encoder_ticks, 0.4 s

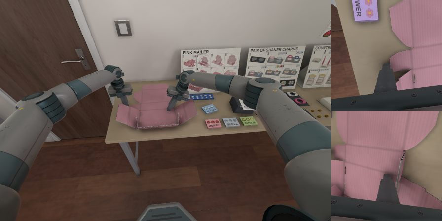R joints 75 24 -94 66 -80 61 -143, 719 -79 15, 0 39 -92, 1 -92 -39, 0. L joints 73 22 -83 57 79 -80 34, 756 194 21, 0 -7 -100, 1 -100 7, 0. Torso joints 734. Base. Head -5 48. Camera 131 -7 658, 66 -6 -74, -9 -100 0
2903,2318,980,2802,1134,2737,418,0,2878,2303,1109,2696,2951,1139,2439,0,734,0,0,2048,1990,2595

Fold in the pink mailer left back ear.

2892,2309,975,2786,1129,2731,411,1,2877,2272,1089,2675,2922,1134,2458,0,733,0,0,2048,1991,2595
